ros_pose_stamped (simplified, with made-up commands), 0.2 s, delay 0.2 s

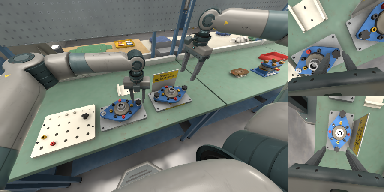R 501 -430 193, 0 0 -100, 100 0 0, 84. L 493 -117 75, 0 0 -100, -32 -95 0, 50. Base. Camera 130 -29 529, 63 -22 -74, -33 -95 0
right_pose: {position: {x: 0.5008, y: -0.4301, z: 0.1931}, orientation: {x: -0.708, y: -0.706, z: -0.001, w: 0.001}}
right_gripper: {position: 0.0844}
left_pose: {position: {x: 0.4930, y: -0.1167, z: 0.0752}, orientation: {x: -0.987, y: 0.163, z: -0.001, w: 0.001}}
left_gripper: {position: 0.0503}
base: {forward: 0.0000, left: 0.0000, turn_left: 0.000}

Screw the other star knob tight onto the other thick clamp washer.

right_pose: {position: {x: 0.5006, y: -0.4300, z: 0.1933}, orientation: {x: -0.708, y: -0.706, z: -0.001, w: 0.000}}
left_pose: {position: {x: 0.5055, y: -0.0669, z: 0.0985}, orientation: {x: -0.997, y: -0.058, z: -0.046, w: 0.004}}
